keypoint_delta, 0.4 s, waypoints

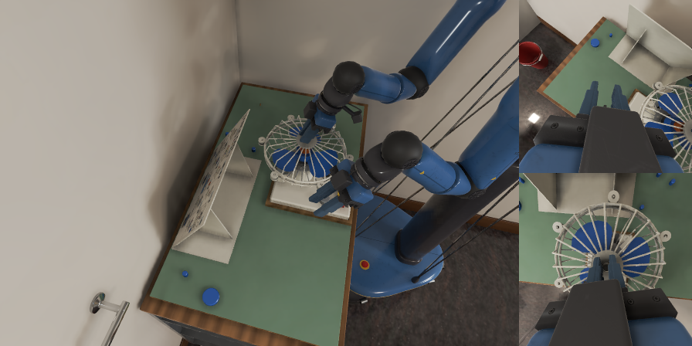R 135 704 616, -35 94 0, 0 0 100, 15. L 140 659 361, -63 77 -14, -21 0 98, 28. Base. Camera 1806, 0 82 57, 100 0 0

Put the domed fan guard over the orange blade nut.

R500508500501501514501501485 L500500500 B500500500
